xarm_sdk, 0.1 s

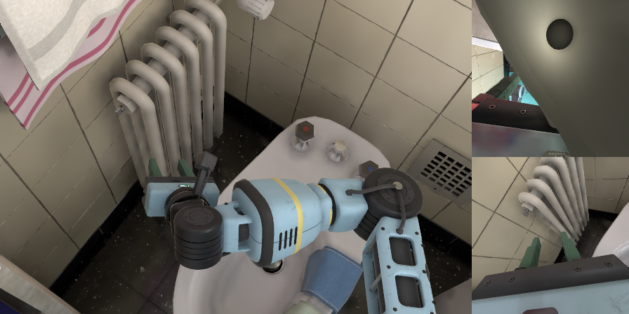R 631 -398 659, 66 -46 -59, -71 -64 -30, 40. L 495 -59 758, 0 0 -100, 0 -100 0, 110. Camera 344 -130 1621, 19 -34 -92, -82 -57 3
right.set_servo_cartesian([630.5, -398.5, 658.6, -153.0, -48.1, -69.0])
right.set_gripper_position(312)
left.set_servo_cartesian([495.3, -59.0, 758.1, -180.0, 0.0, 0.1])
left.set_gripper_position(850)

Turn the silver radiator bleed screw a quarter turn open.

right.set_servo_cartesian([665.4, -390.8, 656.0, -152.6, -51.9, -77.8])
left.set_servo_cartesian([495.3, -58.9, 757.8, -180.0, 0.0, 0.1])
